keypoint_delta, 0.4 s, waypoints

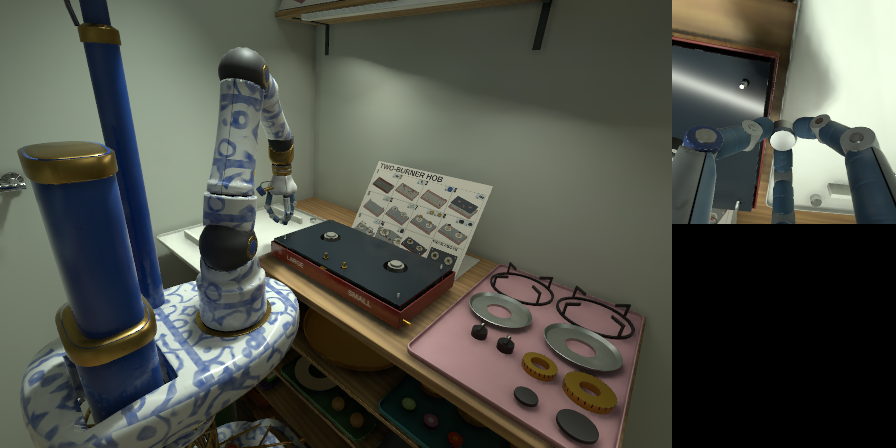R -153 411 1016, 1 100 1, -43 -1 90, 20, tips 0 -19 145, 16 9 146, -16 8 146. Base. Camera 527, 2 38 92, 100 -4 0

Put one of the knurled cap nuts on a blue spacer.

R631494446498500515501500481t500506497i493495496m508496495 B500500500
